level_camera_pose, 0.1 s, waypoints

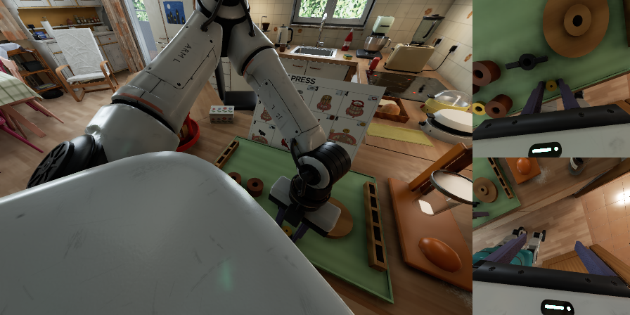R 369 124 -181, 0 100 0, 53 0 -85, 128. L 136 448 178, 0 100 0, 75 0 -66, 38. Base. Head 58 44. Camera 471, 0 69 72, 100 0 0
R592531205500600500553500415128 L534612294500600500575500434038 B500500500 E500500

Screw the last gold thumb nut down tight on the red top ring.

L534612294500600500574500433015 E499500
